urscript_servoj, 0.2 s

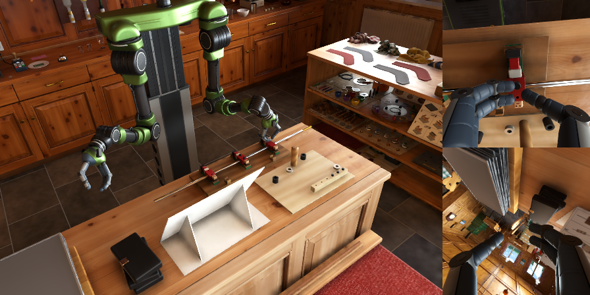R joints 50 -10 136 0 -38 -144, 434 -556 1146, 77 -32 -55, -9 80 -60, 41, tips 0 -30 145, 12 29 147, -12 29 147. L joints 7 -12 127 -39 -97 -117, 381 327 945, 3 1 -100, 17 99 1, 9, tips 0 16 130, 12 -11 131, -12 -9 131. Torso joints 690. Base. Camera 1503 -664 1967, -69 43 -58, 56 83 -6
servoj([0.8695, -0.1778, 2.3781, 0.0076, -0.6660, -2.5213]) # right
rq_move(171) # right
set_thumb([0.000, -0.030, 0.145]) # right
set_index([0.012, 0.029, 0.147]) # right
set_middle([-0.012, 0.029, 0.147]) # right
servoj([0.1251, -0.2141, 2.2207, -0.6735, -1.6998, -2.0475]) # left
rq_move(237) # left
set_thumb([0.000, 0.016, 0.130]) # left
set_index([0.012, -0.011, 0.131]) # left
set_middle([-0.012, -0.009, 0.131]) # left
set_torso([0.690])
set_base([0.000, 0.000, 0.0000])

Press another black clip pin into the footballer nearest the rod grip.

servoj([0.8719, -0.1791, 2.3795, 0.0111, -0.6656, -2.5238]) # right
set_thumb([0.000, -0.030, 0.146]) # right
set_index([0.012, 0.028, 0.147]) # right
set_middle([-0.012, 0.028, 0.147]) # right
servoj([0.1284, -0.1956, 2.2136, -0.6715, -1.7317, -2.0745]) # left
rq_move(247) # left
set_thumb([0.000, 0.016, 0.129]) # left
set_index([0.012, -0.006, 0.131]) # left
set_middle([-0.012, -0.004, 0.131]) # left
set_base([0.000, 0.000, -0.0001])
